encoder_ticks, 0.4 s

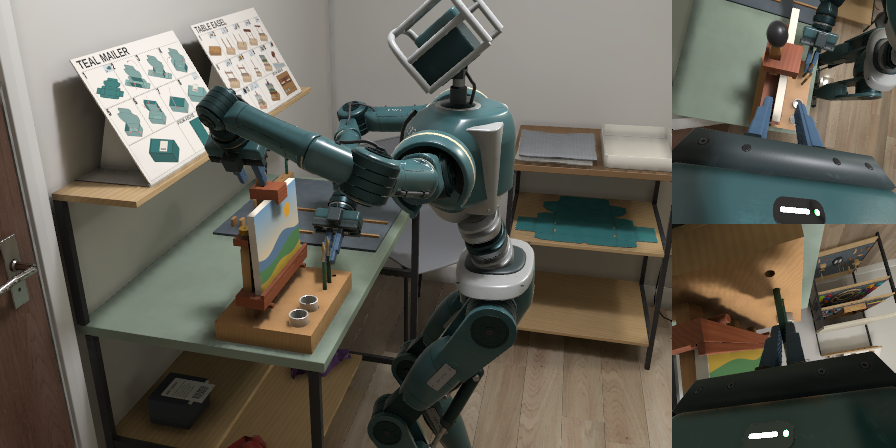R joints 86 13 -109 117 -133 26 -142, 291 167 108, 0 80 -60, -100 -1 0, 8. L joints -16 108 34 91 -37 96 109, 381 358 366, 1 -58 -82, -100 0 -1, 32. Torso joints 371. Base. Camera -198 1585 835, 29 -87 -39, -95 -30 -3
3030,2195,808,3381,529,2342,436,8,1870,3281,2435,3088,1632,3141,3283,32,371,0,0,2048

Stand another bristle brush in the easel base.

3030,2195,809,3381,529,2342,436,24,1869,3281,2435,3088,1632,3142,3283,32,371,0,0,2048
